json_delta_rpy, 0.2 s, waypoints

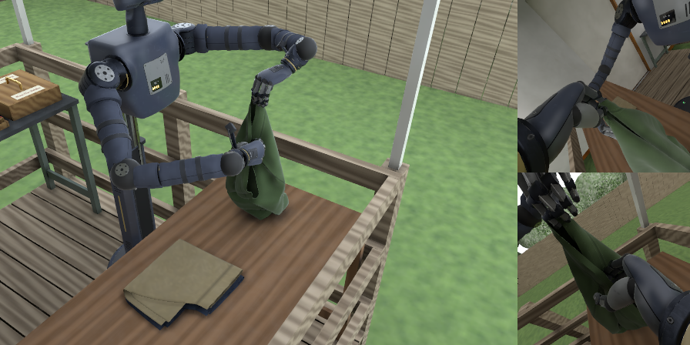R 496 -29 354, -68 61 -40, 66 75 0, 30, tips 15 24 124, 21 70 125, 4 69 125, -12 70 122, -28 72 109. L 514 30 494, -15 -27 -95, 46 83 -31, 0, tips 17 -56 118, 24 -60 126, 4 -55 124, -13 -51 121, -28 -53 110. Base. Camera 1187 -1194 1224, -39 71 -59, 87 49 2

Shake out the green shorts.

{"right": {"position": {"x": -0.8, "y": 0.7, "z": 7.4}, "rotation": {"roll": 0.1, "pitch": 0.0, "yaw": 0.0}, "grip": 0.32, "thumb": {"thumb_x": 0.1, "thumb_y": -0.1, "thumb_z": 0.0}, "index": {"index_x": 0.0, "index_y": 0.0, "index_z": 0.3}, "middle": {"middle_x": 0.0, "middle_y": 0.5, "middle_z": 0.0}, "ring": {"ring_x": 0.0, "ring_y": 0.5, "ring_z": 0.0}, "little": {"little_x": 0.1, "little_y": 0.7, "little_z": 0.0}}, "left": {"position": {"x": -0.1, "y": 0.0, "z": 0.8}, "rotation": {"roll": 0.0, "pitch": 0.0, "yaw": -0.1}, "thumb": {"thumb_x": 4.1, "thumb_y": -23.1, "thumb_z": -16.7}, "index": {"index_x": -4.5, "index_y": 26.1, "index_z": -12.0}, "middle": {"middle_x": 1.6, "middle_y": 10.0, "middle_z": -5.1}, "ring": {"ring_x": 0.0, "ring_y": 0.1, "ring_z": 0.0}, "little": {"little_x": 0.0, "little_y": 0.1, "little_z": 0.0}}}
